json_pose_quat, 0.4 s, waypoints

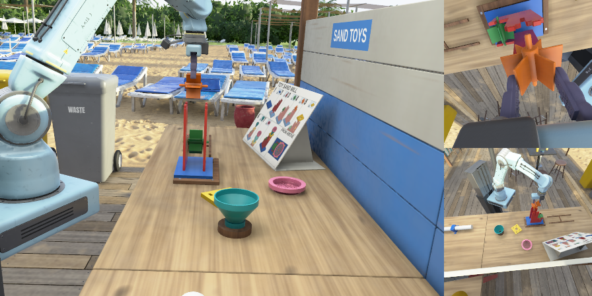R 577 -137 325, 0 0 -100, -88 -48 0, 43. Base. Camera -527 -778 439, 87 42 -27, 44 -89 4
{"arm": {"position": [0.577, -0.137, 0.325], "rotation": [0.002, 0.859, -0.512, -0.001], "gripper": 0.043}, "base": [0.000, 0.000, 0.000]}

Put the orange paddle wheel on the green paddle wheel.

{"arm": {"position": [0.580, -0.137, 0.316], "rotation": [0.001, 0.858, -0.514, 0.004], "gripper": 0.033}}
